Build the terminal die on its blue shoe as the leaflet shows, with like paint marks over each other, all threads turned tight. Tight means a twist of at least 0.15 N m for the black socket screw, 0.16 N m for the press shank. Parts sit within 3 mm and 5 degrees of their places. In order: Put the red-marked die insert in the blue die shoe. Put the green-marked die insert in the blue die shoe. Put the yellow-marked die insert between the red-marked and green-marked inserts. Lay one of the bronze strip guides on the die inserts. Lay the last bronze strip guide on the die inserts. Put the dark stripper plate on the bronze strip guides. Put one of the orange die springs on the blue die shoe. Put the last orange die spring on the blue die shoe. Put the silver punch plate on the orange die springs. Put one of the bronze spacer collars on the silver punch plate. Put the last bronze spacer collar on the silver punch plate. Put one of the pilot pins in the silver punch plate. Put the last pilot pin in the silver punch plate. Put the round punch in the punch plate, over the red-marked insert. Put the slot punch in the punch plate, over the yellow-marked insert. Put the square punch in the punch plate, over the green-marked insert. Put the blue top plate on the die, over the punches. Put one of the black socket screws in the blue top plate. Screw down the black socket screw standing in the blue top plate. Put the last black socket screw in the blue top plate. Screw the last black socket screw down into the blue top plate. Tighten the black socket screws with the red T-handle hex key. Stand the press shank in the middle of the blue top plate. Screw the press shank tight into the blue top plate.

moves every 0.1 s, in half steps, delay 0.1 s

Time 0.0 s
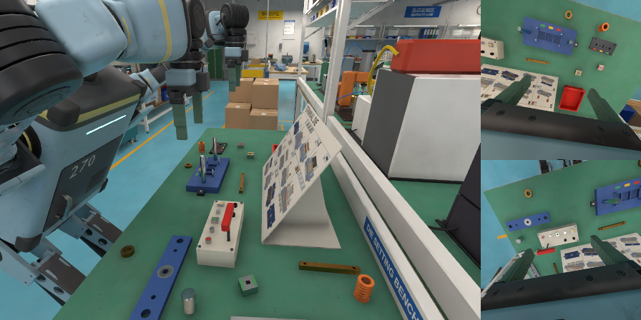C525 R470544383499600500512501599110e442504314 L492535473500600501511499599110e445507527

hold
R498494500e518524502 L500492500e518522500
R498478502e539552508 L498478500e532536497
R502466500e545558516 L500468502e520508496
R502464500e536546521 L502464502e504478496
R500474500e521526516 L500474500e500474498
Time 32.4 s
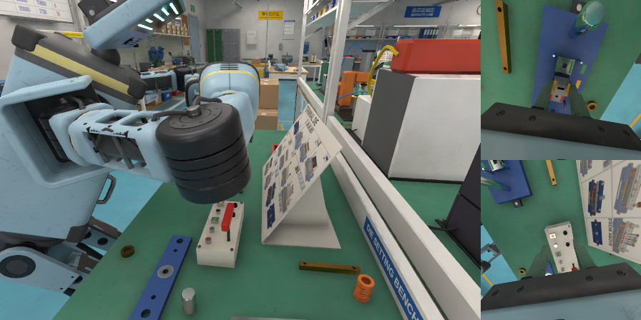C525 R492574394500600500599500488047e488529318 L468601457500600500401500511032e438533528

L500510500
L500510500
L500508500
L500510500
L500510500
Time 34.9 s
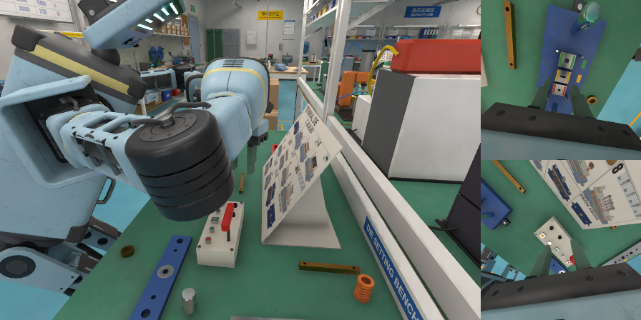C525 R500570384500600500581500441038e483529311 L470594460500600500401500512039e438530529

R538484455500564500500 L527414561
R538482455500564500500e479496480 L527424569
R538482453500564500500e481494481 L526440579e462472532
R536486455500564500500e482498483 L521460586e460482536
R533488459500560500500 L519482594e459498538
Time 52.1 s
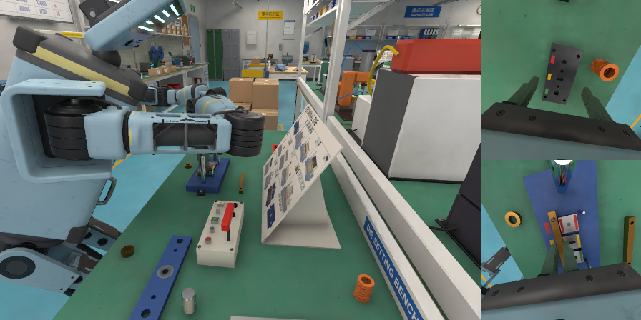C525 R464604457500600501599500488012e499547389 L470605525500600500401500515084e400558556

hold
hold
R500500500500500500510
R500500500500500500508
hold
hold
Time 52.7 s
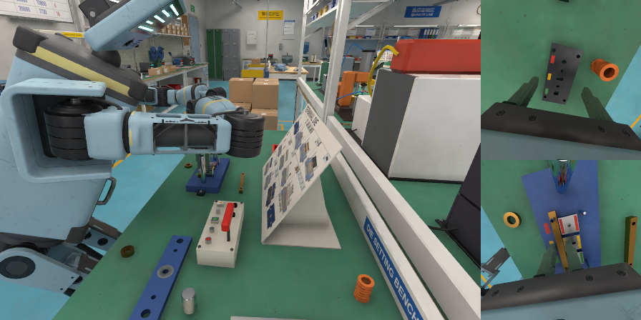C525 R464604457501600500599500488020e499547389 L470605525500600500401500515084e400558556

R500494498498500500519
R500484498498500502500
R509474497
R525468494
R549470488500498500500
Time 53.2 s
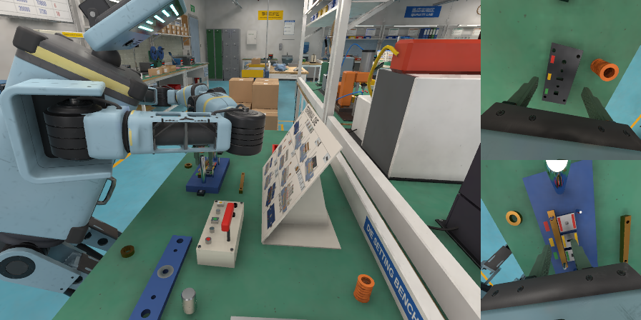C525 R465600456500600500599500488039e500546388 L470605525500600500401500515084e400558556

R574478481500496500500
R591490476500496500500
R596502469
R589512466500496500500
R579520464
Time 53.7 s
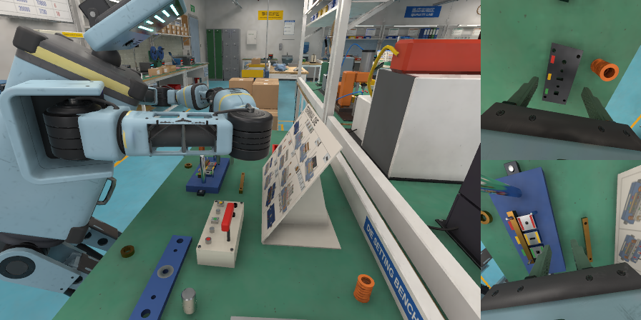C525 R489597449499600500600501492039e503543373 L470605525500600500401500515084e400558556

R562524465500498498500
R544526469500498498500
R528524476e500504476
R514520486
R505512495
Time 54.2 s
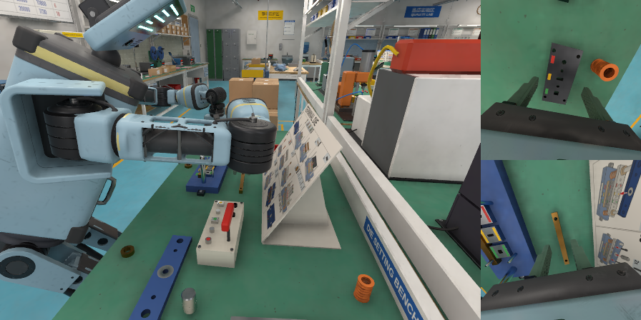C525 R500604442500600500600500493039e503545365 L470605525500600500401500515084e400558556

hold
hold
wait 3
R498508500
R498516500
R498524498
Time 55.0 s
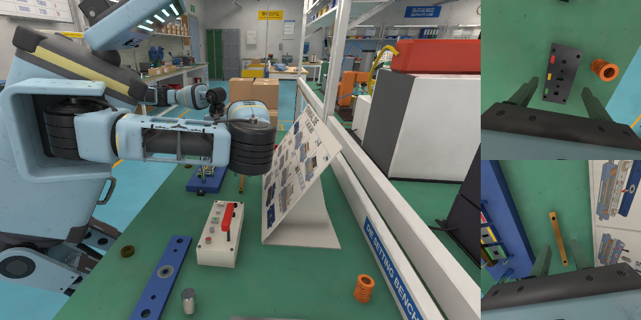C525 R500606441500600500600500493039e503546365 L470605525500600500401500515084e400558556

R498524498
R498520500
R500512500
R500506500
hold
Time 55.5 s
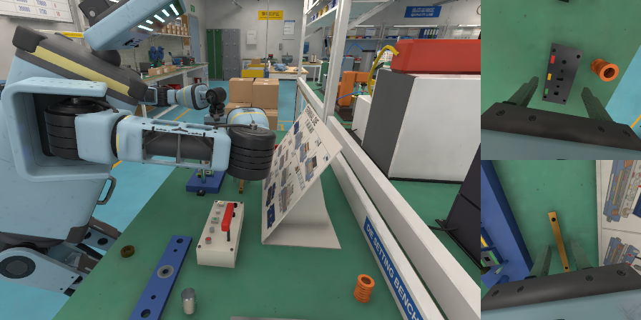C525 R499610441500600500600500493039e503549365 L470605525500600500401500515084e400558556

hold
R500500500500500500462
hold
hold
hold
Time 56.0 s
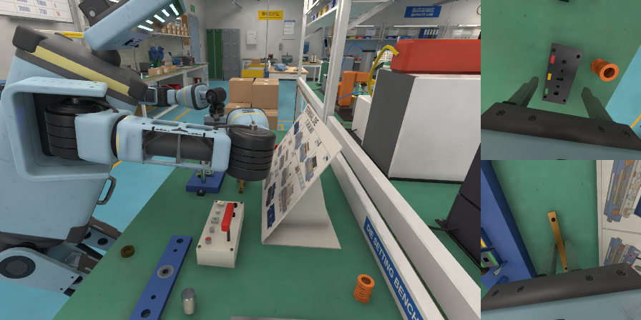C525 R499611441500600500600500493012e503549365 L470605525500600500401500515084e400558556

hold
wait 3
R500490500
R495476503
R482456511502500500500
R466442521502502500500
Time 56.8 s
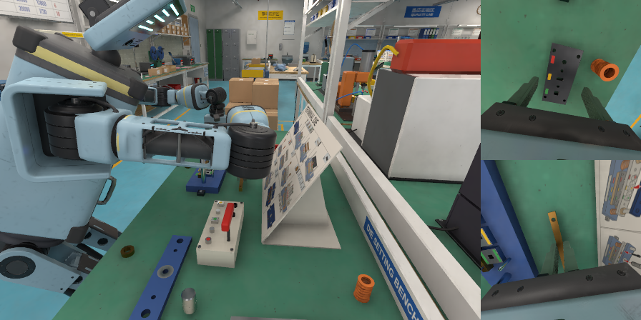C525 R499607441500600500600500493012e503548365 L470606525500600500401500515084e400558556

R451436531500504500500
R437438539
R433452542498504500500
R435470540e495480554
R444492534500502502500e492490547
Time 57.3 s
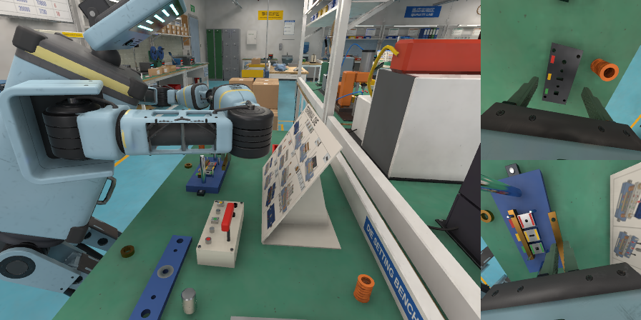C525 R484592451500600500600500490012e503541375 L470605525500600500401500515084e400558556

R455504525
R475510516502502500500
R489514508
R495508503
hold
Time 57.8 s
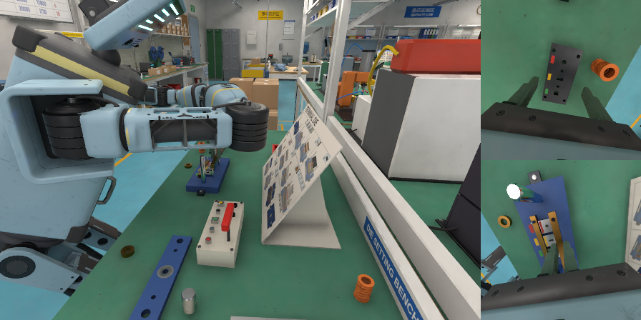C525 R475594456500600500599500489012e501541383 L470606525500600500401500515084e400558556

hold
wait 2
R500504498
R501512496498502500500
R500516498
R500516500
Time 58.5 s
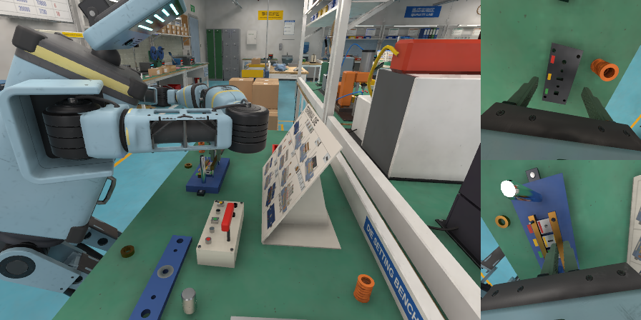C525 R475597455500600499599500488012e501542383 L470605525500600500401500515084e400558556

R500516500
R500520498
R500524498
R500526498
R500522498
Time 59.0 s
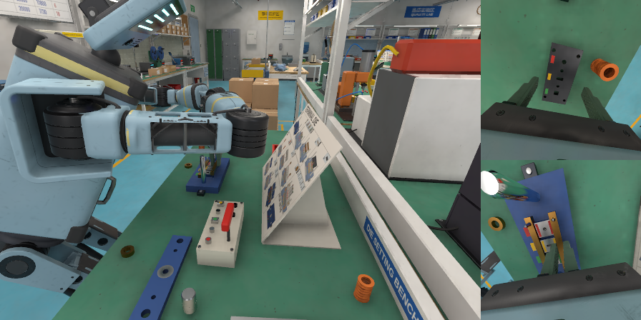C525 R475602456500600500599500488012e501545383 L470605525500600500401500515084e400558556

R500514498
hold
hold
R500500498
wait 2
L501508496
L502516490
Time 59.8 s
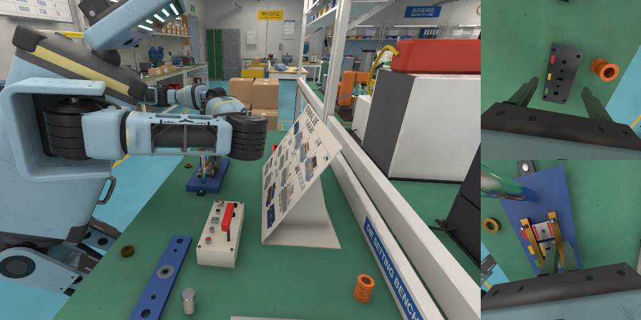C525 R475604456500600500599500488012e501547383 L470606525500600500401500515084e400558556

L504526490
L503528492
L501524496
L500514498
L500506500
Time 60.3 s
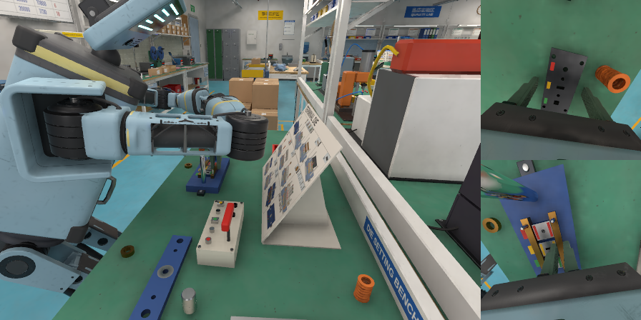C525 R475604456500600500599500488012e501547383 L471612523500600500401500515084e400560555

hold
hold
R500502498500500500510 L500500500500500500462
R500502498500500500508
hold
hold
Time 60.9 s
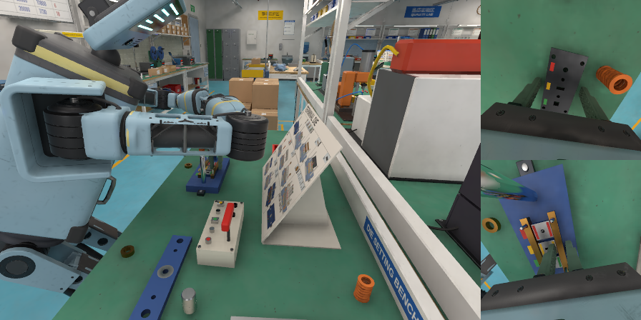C525 R475604455500600500599500488020e501547383 L471612523500600500401500515060e400561555

hold
L500500500
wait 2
R500490500500500500536 L500488500500498500500
R500474500 L500476498500490500500
R503450494 L501456494500474500500
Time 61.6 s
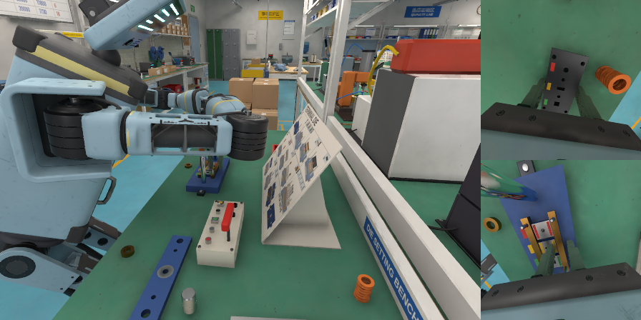C525 R476603455500600500599500488032e501546383 L471611523500600500401500514058e400561555

R506430485 L500440490500458500500
R515418470 L499428482500444500500
R522416453 L496428473500436500500
R525422435 L498430463500434500500e520464501
R527434423e504462424 L496434459500434500500e522446502
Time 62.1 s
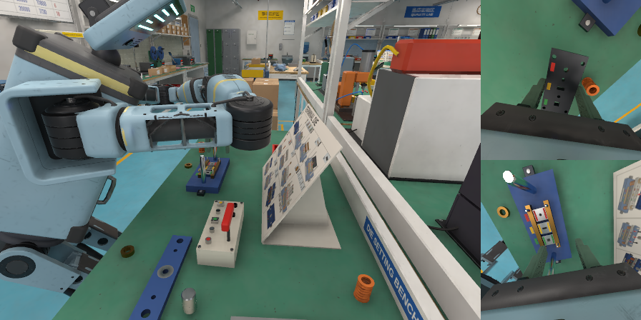C525 R480581445500600500599500488056e503535372 L470593517500600500408500461058e404554555

R526446415 L495438455500434500500e522442500
R527452409 L496440449500432500500e523444496
R525464405 L495448444500434500500e526452492
R526470401 L495448442500434500500e526446488
R527480397 L493454440498432502500e529454484
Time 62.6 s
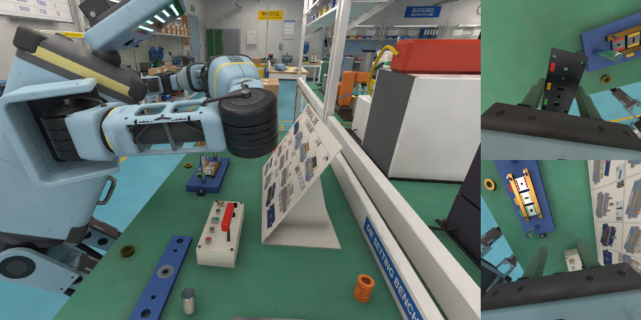C525 R487569421500600500599500488056e501530346 L469579504500600500448500414058e411540553

R528482399 L496454439498432500500e531464481
R527490397 L494462434500432500500e539470474
R528492399 L497462433500434500500e535454473
R529500397 L495470430500434500500e533450471
R531502398 L495474430500432500500e536460467
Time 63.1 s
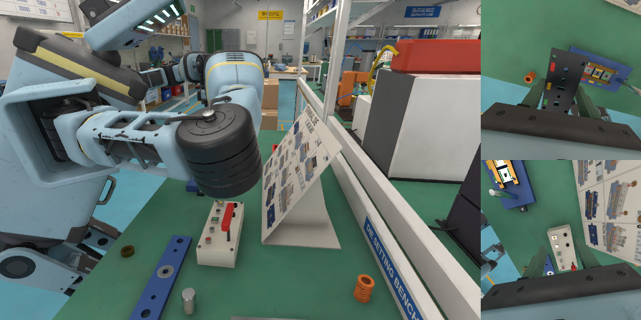C525 R494566396500600500599500488056e492531324 L468570488500600500503500400058e419531548

R532506400 L497482429500432500500e541472462
R534510402 L497486429500434502500e541478458
R538512401 L500494427500434502500e542482456
R542516401 L502504427500434500500e540484454
R544518406498500498500 L505520434500434500500e535492459
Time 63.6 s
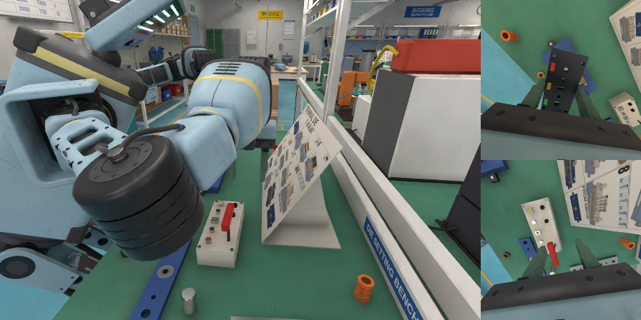C525 R503569368499600500599501488056e475534302 L467567469499600500561501421058e429523537

R547522408 L505536444498432500500e530500462
R552526413 L506552461498432500500
R558528416 L506566477500434500500
R563532421 L504570488500442502500
R570534428 L503566496500452500500
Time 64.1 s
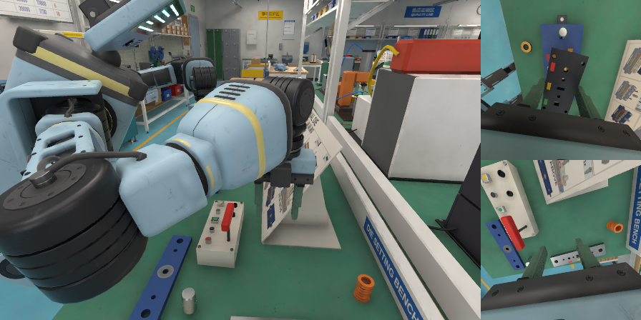C525 R519577342499600500599501488056e462537293 L468583457500600500597500476058e438527528

R576538441 L502558498500472500500
R583540451 L500550500
R589542464 L500536500
R593542478 L500522500
R590542494e561506548 L500508500
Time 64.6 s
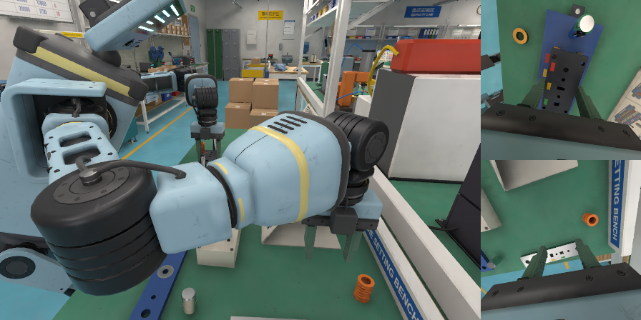C525 R541587329499600500599501488056e471539299 L468596457500600500599500489058e438534528

R582536507
R567530515
R548528518
R532522515
R517514509
